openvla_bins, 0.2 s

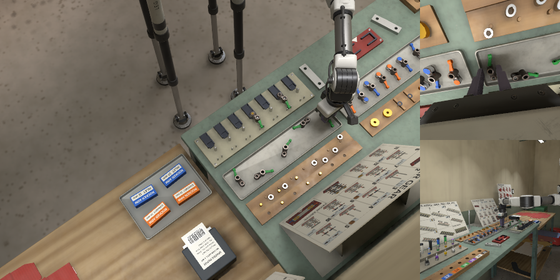R 376 -77 1465, 5 37 93, -79 58 -19, 27. Base. Camera 2236, -5 -37 -93

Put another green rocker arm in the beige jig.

128 130 132 128 128 128 64 128 128 128
